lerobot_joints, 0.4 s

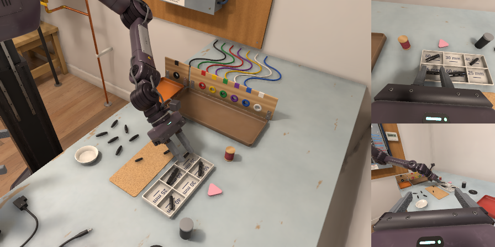R joints -1 78 -48 115 9 38 -134, 396 -146 965, 39 92 -8, 92 -39 1, 110. L joints 25 44 -52 91 -5 -49 -107, 610 244 823, 72 10 -69, 15 -99 0, 34. Torso joints 770. Camera 985 -156 1455, -50 53 -68, 71 71 3
{"right_j1.pos": -0.9, "right_j2.pos": 78.1, "right_j3.pos": -47.8, "right_j4.pos": 114.8, "right_j5.pos": 8.5, "right_j6.pos": 37.9, "right_j7.pos": -134.3, "right_grip.pos": 100, "left_j1.pos": 24.7, "left_j2.pos": 44.0, "left_j3.pos": -52.4, "left_j4.pos": 91.2, "left_j5.pos": -4.9, "left_j6.pos": -48.7, "left_j7.pos": -106.8, "left_grip.pos": 31, "t1.pos": 770.2}

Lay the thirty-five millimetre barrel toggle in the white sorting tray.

{"right_j1.pos": -0.9, "right_j2.pos": 78.1, "right_j3.pos": -47.8, "right_j4.pos": 114.8, "right_j5.pos": 8.5, "right_j6.pos": 37.8, "right_j7.pos": -134.3, "right_grip.pos": 100, "left_j1.pos": 24.9, "left_j2.pos": 43.9, "left_j3.pos": -52.6, "left_j4.pos": 90.7, "left_j5.pos": -4.7, "left_j6.pos": -49.1, "left_j7.pos": -106.9, "left_grip.pos": 1, "t1.pos": 770.2}
